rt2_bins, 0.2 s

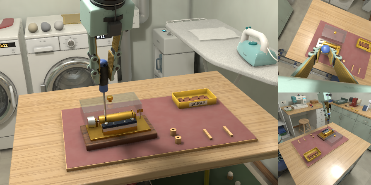R 663 -457 251, 7 -34 -94, -96 -27 2, 32. Camera 755 580 652, -17 -90 -41, -98 20 -3

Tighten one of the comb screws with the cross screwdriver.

0 126 127 128 129 128 170 255
